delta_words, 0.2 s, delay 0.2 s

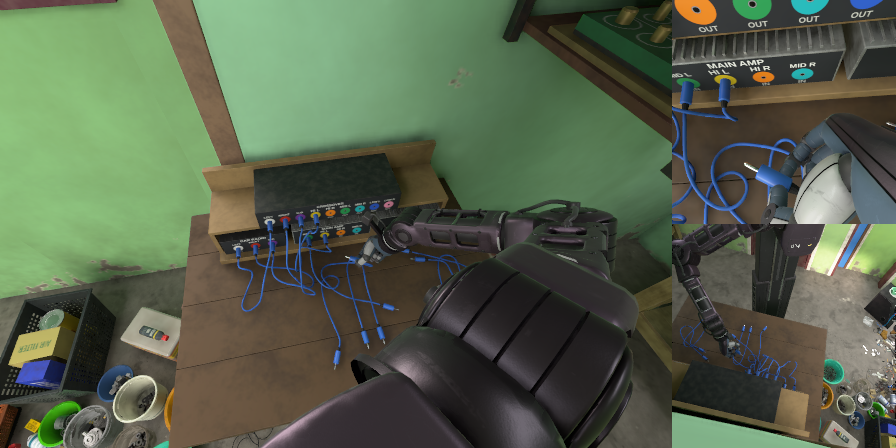R 50 670 366, -61 68 -40, 18 61 77, 2, tips 15 28 90, 15 48 91, 5 38 53, -8 37 47, -18 35 43. Base. Head -41 54. Camera 744, 0 81 59, 100 0 0

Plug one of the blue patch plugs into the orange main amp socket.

R left 11 down 4 away 7 tipnear 1 cw 30 tipright 3 close 2t501506498i501494497m500500501r500499500l500500500 B500500500 E500500
